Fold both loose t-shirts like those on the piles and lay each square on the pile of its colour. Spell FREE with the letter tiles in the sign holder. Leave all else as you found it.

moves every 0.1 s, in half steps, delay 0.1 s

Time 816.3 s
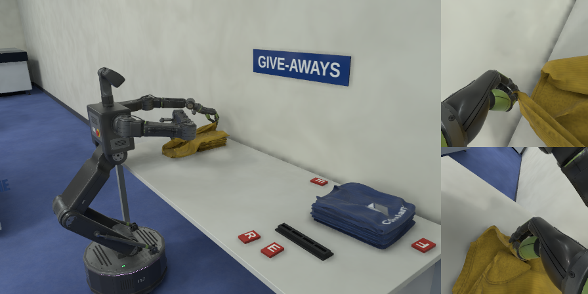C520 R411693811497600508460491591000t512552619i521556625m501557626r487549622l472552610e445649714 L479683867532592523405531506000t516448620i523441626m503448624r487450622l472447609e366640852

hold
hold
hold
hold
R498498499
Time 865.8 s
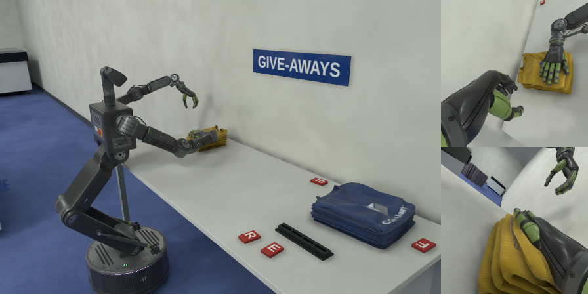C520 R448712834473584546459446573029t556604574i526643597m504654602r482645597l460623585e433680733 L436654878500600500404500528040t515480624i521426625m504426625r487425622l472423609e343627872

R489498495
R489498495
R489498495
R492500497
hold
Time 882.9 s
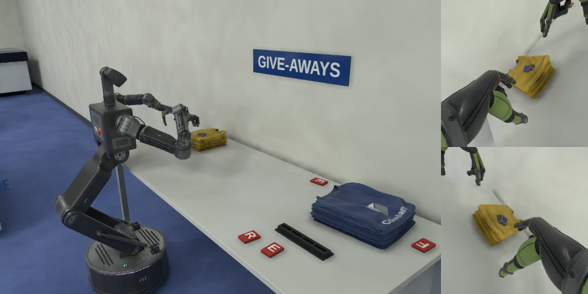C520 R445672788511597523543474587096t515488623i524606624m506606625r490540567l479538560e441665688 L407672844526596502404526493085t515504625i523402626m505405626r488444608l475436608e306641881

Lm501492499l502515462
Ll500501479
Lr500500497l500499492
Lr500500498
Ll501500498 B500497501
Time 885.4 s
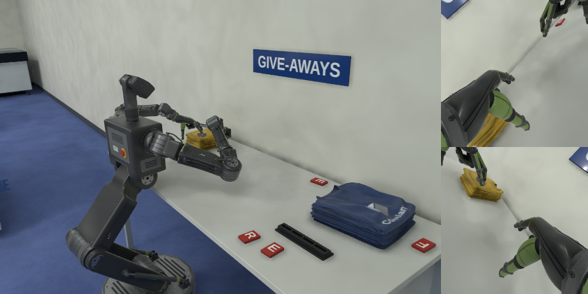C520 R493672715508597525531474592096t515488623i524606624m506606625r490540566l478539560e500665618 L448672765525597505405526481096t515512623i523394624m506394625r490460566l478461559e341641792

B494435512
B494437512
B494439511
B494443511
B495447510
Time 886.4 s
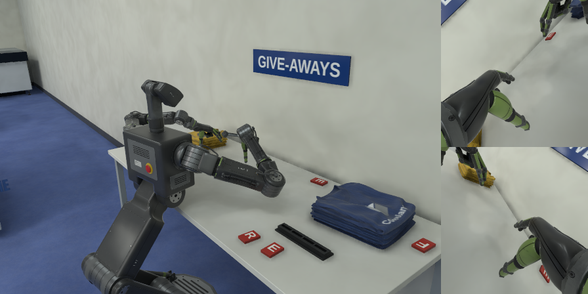C520 R524672676506597525524474594096t515488623i524606624m506606625r490540566l478539560e540665579 L476672723525597507407526473096t515512623i523394624m506394625r490460566l478461559e368641740

B498479504
B499486503
B499492502
hold
hold
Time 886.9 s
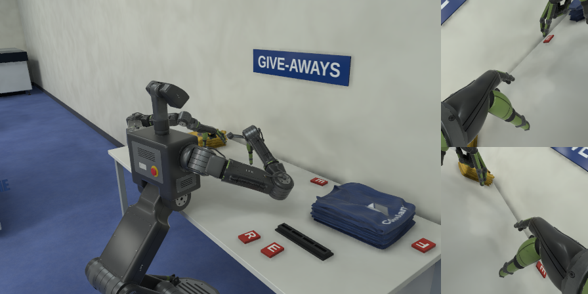C520 R529672671505597525523474594096t515488623i524606624m506606625r490540566l478539560e547665573 L480672717525597508407526472096t515512623i523394624m506394625r490460566l478461559e373641731

hold
hold
hold
R521502498499506502500t500501500 L506494499495496504500t500498501i500502501m500502500
R540504500496512502500t500506502i499497501m500497500r500500499l501500499 L512490504488492506500t500494502i500507502m500503501
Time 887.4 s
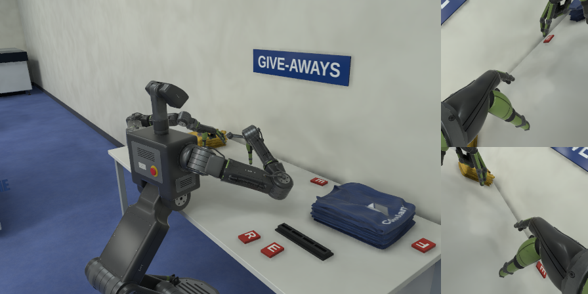C520 R529672671506597525523474594096t516488623i524606624m507606625r490540566l478539560e547665572 L480672718524597507408526472096t515512623i523394624m506394625r490460566l478461559e373641731

R557506500493516502500t499502501l501500500 L518488506484490508500t500496501i500504501m500504500
R566506501494516501500t500509502i500496501m500495500r500500499l500500499 L520486507486490509500t500489502i500508501m500507500r500500499l500499499
R572508501496516502500t499500500i500498500m500498500r500500501l500501500 L521484505487490508500t500498500i501501500m500503500r499500500l501500500
R577508500496516502500t500499500i500499500m499500500 L521484505485490507500t500492501i500504500m500503500r500500499
R582508500496516502500t500498500m500499500 L522484507485490507500t500479501i500510501m500509500r500500497l500500498
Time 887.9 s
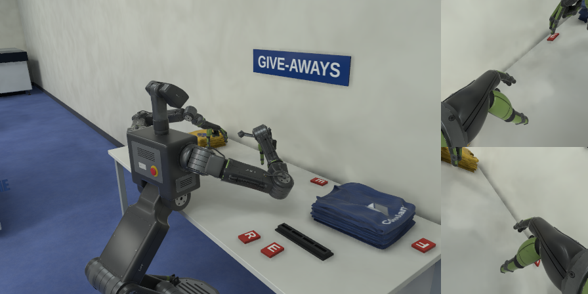C520 R546675671506598519537480591093t515493625i524601625m506602625r490540566l479539559e547664572 L485669719517598496409514461087t515503625i524402626m506400626r490460566l479461559e381639733

R585510503496516502500i500499500m500499500 L526482509487490508500t500497500i500501500m500502500r500500501l500499500
R585512503496516502500t500507502i500496501m500497500r500500499l500500499 L526482509487490508500t500487500i500506501m500509500r500500499l500500499
R585512503494514501500t500503500i500497500m500497500l500499500 L526482509486490509500t500507499i500498499m500503500r500500502l500500501
R580512502494514501500t500509502i500495501m500495500r500500499l500499499 L528482509485490507500t500491499i500506500m500509499r500500499l500500499
R576512504494516501500t500500499i500499500m500497500l500500501 L528484509485490507500t500506499i500499499m500501500r500500501l500500501
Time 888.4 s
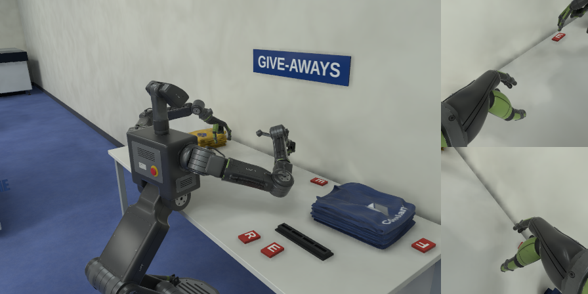C520 R570678672506599513550486586086t515497625i523598626m506599625r490540566l478539559e547663574 L492665721511598483413501451067t515491626i523409626m506410626r490460565l478461558e391636734

R567514507494516501500t500506501i500497501m500495500l501500500 L526486509487490508500t500505499i500501499r500500501
R561516508496516502500t500497498i500499499m500499500r500500501 L527486510487490508500t500498500i500501500m500504500r500499500l501500500
R556518509496514502500t500502500i500498500m500496500r500501500 L530486510484488505500t501485499i500507500m500510499r500500497l501500498
R553520509496510502500t500512501i500494501m500492500r500500497l500500498 L532486511481484506500t500498500i500504500m500503500r500500501l500500501
R551524512496510502500t500501500i501500500m500499500r499500500l500500501 L533486512481484506500t500504499i500503499
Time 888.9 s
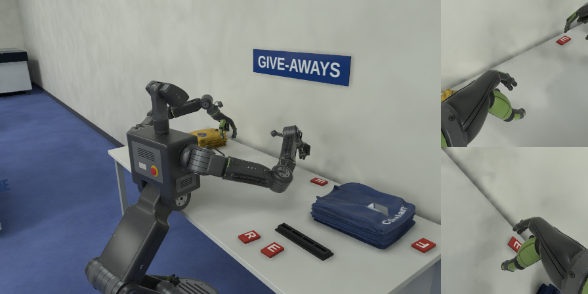C520 R588684674505600507561491579078t515501625i523594626m506593625r490540566l479539559e548662582 L500661724507595470419488443052t516484625i523415626m506419625r490460564l479461558e402634733

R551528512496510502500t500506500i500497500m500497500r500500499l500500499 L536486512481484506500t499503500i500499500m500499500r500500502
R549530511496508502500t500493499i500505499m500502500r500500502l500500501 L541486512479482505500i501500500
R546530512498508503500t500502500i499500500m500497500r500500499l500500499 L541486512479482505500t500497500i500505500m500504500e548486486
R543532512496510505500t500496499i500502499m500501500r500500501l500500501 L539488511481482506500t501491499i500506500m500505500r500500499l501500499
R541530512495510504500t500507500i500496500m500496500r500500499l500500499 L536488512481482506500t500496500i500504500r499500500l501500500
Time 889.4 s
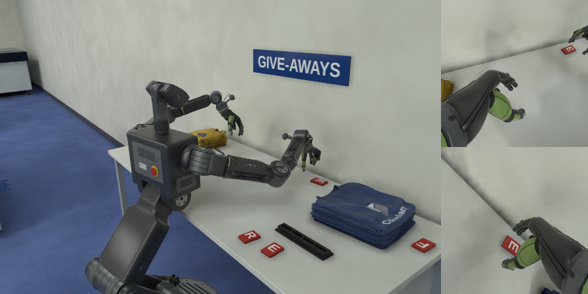C520 R601692677501600503567497574072t515505626i523593626m506589625r490540565l479539559e547661592 L511658727508588453430472435053t515486625i524418625m506419625r490460566l478461560e415632730

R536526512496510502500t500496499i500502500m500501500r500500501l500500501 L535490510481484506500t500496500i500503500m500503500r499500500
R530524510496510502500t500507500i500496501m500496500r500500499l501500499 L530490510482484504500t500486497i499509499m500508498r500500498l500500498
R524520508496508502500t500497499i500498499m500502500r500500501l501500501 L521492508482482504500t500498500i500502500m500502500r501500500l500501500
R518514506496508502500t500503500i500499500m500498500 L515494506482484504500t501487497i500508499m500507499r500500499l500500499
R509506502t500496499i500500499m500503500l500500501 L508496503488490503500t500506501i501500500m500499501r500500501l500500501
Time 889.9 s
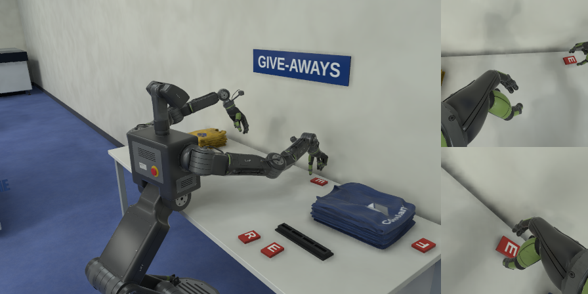C520 R610700680498600499573503568068t515506625i523590626m506588625r490540565l479539559e544657605 L520656729512579440442456431035t515475624i523425625m506426625r490460565l479461559e426630725

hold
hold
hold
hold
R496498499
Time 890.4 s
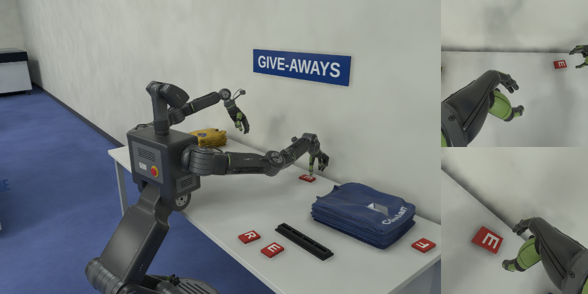C520 R611700680498600498574503567072t515504624i523590625m506590625r490540566l479539560e544656608 L521655729513577437445453431039t515480624i524426625m506426625r490460566l478461559e429630724

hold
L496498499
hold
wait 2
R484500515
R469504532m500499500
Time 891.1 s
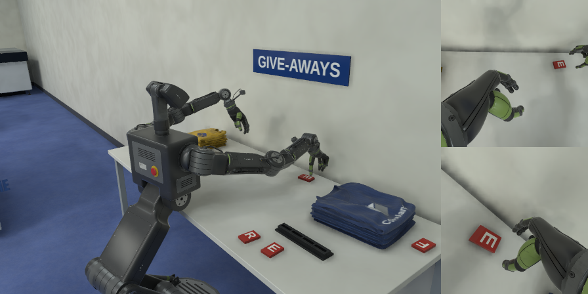C520 R611700680498600498575503567072t515504624i523590625m506590625r490540566l479539560e544656608 L521655729513577437445453431039t515480624i524426625m506426625r490460566l478461559e429630724

R460506545
R457508548t500501500i500499500
R462510544
R470512535501498498500
R479514522
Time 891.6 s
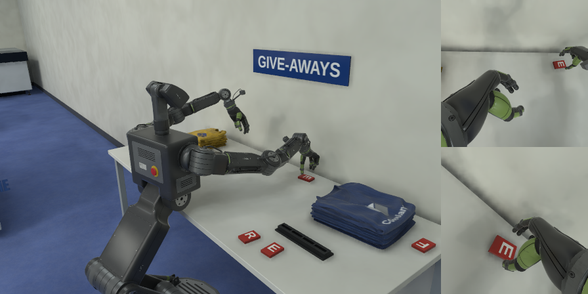C520 R602703692498600498574503567070t515504624i523589625m506589625r490540566l479539560e540658614 L521655729513577437445453431039t515480624i524426625m506426625r490460566l478461559e429630724

R486520512t500501500i500499500m500499500
R492522507
R495522504
R496520499 L497498500
R496516499
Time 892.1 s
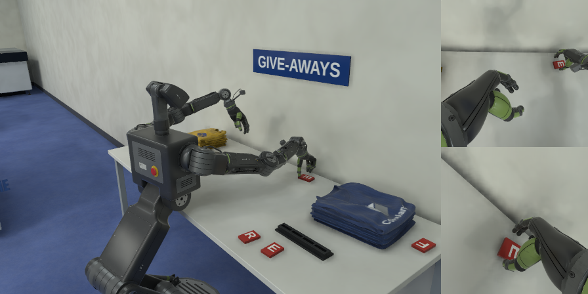C520 R600710695498600499574502567069t515505624i523588625m506589626r490540566l479539560e538660617 L521655729513577437445453431039t515480624i524426625m506426625r490460566l478461559e429630724

R496512499
R497508498
hold
hold
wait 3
R494496498
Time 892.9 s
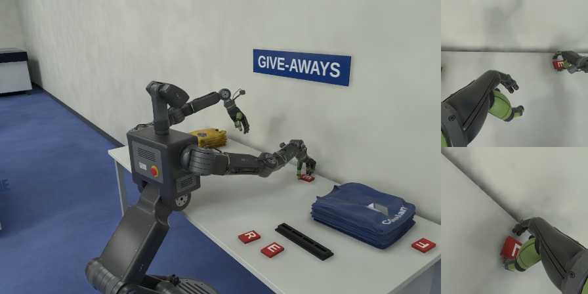C520 R600713695498600499574502567069t515505624i523588625m506589626r490540566l479539560e538661617 L521655729513577437445453431039t515480624i524426625m506426625r490460566l478461559e429630724

hold
hold
R497496498
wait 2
R497498498
R498502499
R498504499
R496502499
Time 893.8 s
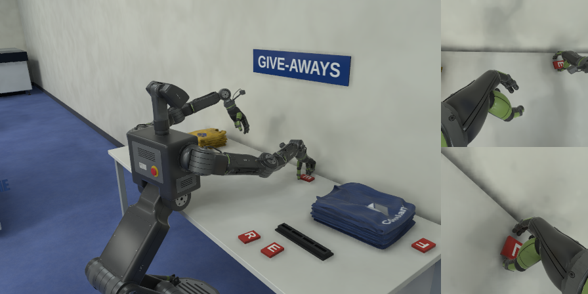C520 R599713695498600499574502567069t515505624i523588625m506588625r490540566l479539560e538662617 L521655729513577437445453431039t515480624i524426625m506426625r490460566l478461559e429630724

hold
R497502498
Rm501500500
Rm501501500
Rt500502500i500499500m501500500
Rt500508500i500496500m500497500r500500499l500500499
Rt500514500i500493500m500494500r500500497l501500497
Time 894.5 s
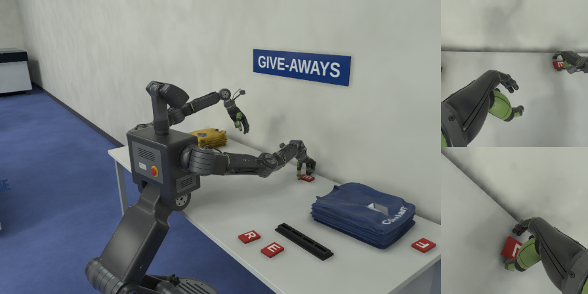C520 R600713695499600499574502567067t515506624i523588625m506588625r490540566l479539560e537662618 L520655729513577437445453431039t515480624i524426625m506426625r490460566l478461559e429630724

R495500496t501520499i500490500m500490499
R495498496t501516498i500490500m500489499r500500497l501501497
Rt500508499r500500497
Rt500506499m500495500r500500497l500500498
R497498498t501512498i499491499m500493499r500500497l500500498
